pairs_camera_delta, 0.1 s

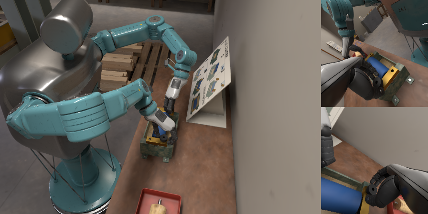R 14 117 830, -3 73 68, 87 35 -34, 33, tips 15 22 124, 24 69 125, 6 71 125. L 47 -1 955, -2 72 69, 38 -63 68, 34, tips 16 -22 124, 24 -71 125, 6 -71 125. Base. Camera 767, 2 -73 -68

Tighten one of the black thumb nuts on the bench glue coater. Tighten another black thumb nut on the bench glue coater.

R: position x=+0 y=-1 z=+0 rotation rx=+0.6 ry=-18.7 rz=-17.6 grip=+1 thumb thumb_x=+0 thumb_y=+0 thumb_z=+0 index index_x=+0 index_y=+2 index_z=+1 middle middle_x=+0 middle_y=+0 middle_z=+0 | L: position x=-1 y=+1 z=-1 rotation rx=+0.3 ry=-19.1 rz=-17.3 grip=+1 thumb thumb_x=+0 thumb_y=+0 thumb_z=+0 index index_x=+0 index_y=+0 index_z=+0 middle middle_x=+0 middle_y=+0 middle_z=+0 | base forward=+0 left=+0 turn_left=+0.0
